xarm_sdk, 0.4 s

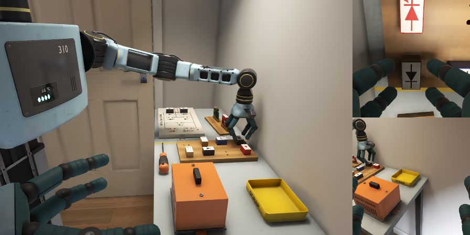R 383 -258 257, 69 71 -17, 71 -70 -2, 112, tips 19 -66 131, 19 66 131, -19 66 131, -19 -66 131. L 585 374 57, 0 0 -100, -96 -29 0, 33, tips 19 24 131, 19 -25 131, -19 -25 131, -19 25 131. Base. Camera 481 -428 435, -17 91 -37, 98 19 1
right.set_servo_cartesian([383.0, -258.2, 256.5, -171.9, -80.1, 37.6])
right.set_gripper_position(850)
right.move_thumb(18.6, -65.8, 131.2)
right.move_index(18.6, 65.7, 131.2)
right.move_middle(-18.6, 65.7, 131.2)
right.move_ring(-18.6, -65.7, 131.2)
left.set_servo_cartesian([585.2, 373.9, 57.4, 179.8, -0.1, -73.4])
left.set_gripper_position(252)
left.move_thumb(18.6, 24.1, 130.9)
left.move_index(18.6, -25.2, 130.8)
left.move_middle(-18.6, -24.6, 131.0)
left.move_ring(-18.6, 24.9, 130.8)
base.move(0.0, 0.0, 0.0)

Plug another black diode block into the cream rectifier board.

right.set_servo_cartesian([382.9, -258.1, 256.5, -172.0, -80.2, 37.6])
left.set_servo_cartesian([585.4, 374.1, 40.8, 179.8, -0.1, -73.4])
left.set_gripper_position(149)
left.move_thumb(18.6, 16.1, 130.9)
left.move_index(18.6, -18.8, 130.8)
left.move_middle(-18.6, -16.8, 131.0)
left.move_ring(-18.6, 19.6, 130.8)
base.move(-0.1, 0.1, 0.0)
